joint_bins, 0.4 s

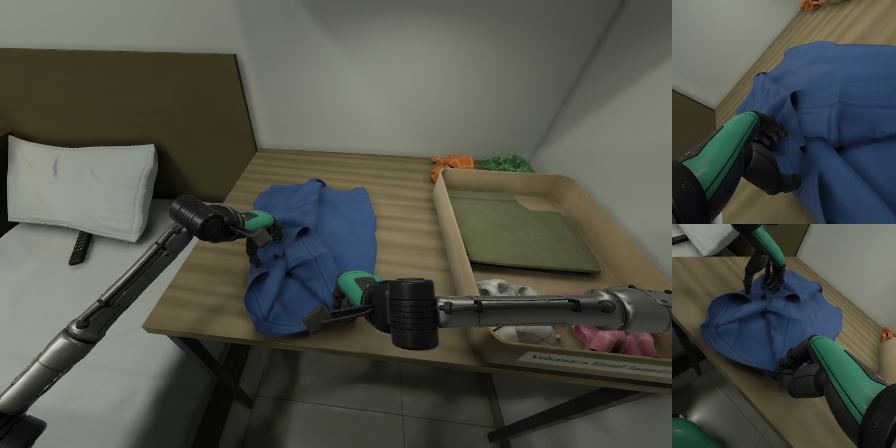R joints 75 46 -94 133 27 -70 87, 383 -13 816, -4 17 -98, 98 22 -1, 0, tips 15 49 121, 23 57 126, 3 58 126, -12 49 121, -28 51 109. L joints 33 36 -29 106 36 -69 12, 549 161 807, 3 -1 -100, -92 38 -3, 62, tips 15 -8 124, 21 -85 125, 4 -85 125, -13 -86 121, -28 -88 110. Torso joints 221. Base. Head 0 35. Camera 153 0 1275, 72 0 -70, 0 -100 0

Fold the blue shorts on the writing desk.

128 128 128 128 128 128 128 0 128 128 128 128 128 128 128 128 128 128 128 128 128 128 128 127 127 127 126 127 130 127 166 128 128 128 128 128 128 128 128 128 128 128 128 128 127 127 128 128 128 128 128 128
